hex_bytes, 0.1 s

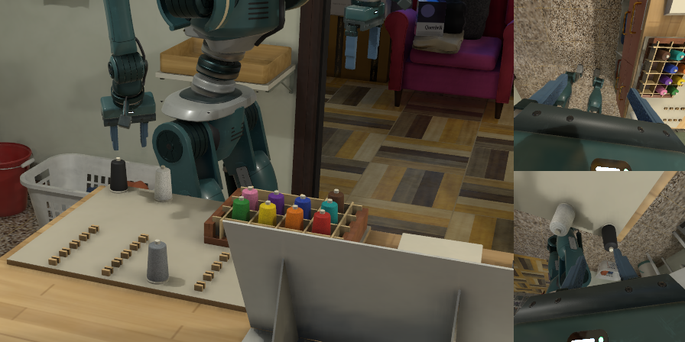R -262 632 1792, -5 92 39, -96 7 -27, 51. L 249 448 1880, 0 100 0, -51 0 -86, 110. Base. Camera 772, 1 36 93, 100 -3 0

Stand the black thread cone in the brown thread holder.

7D48408727EB7C283E89C800800800800800800000800800800
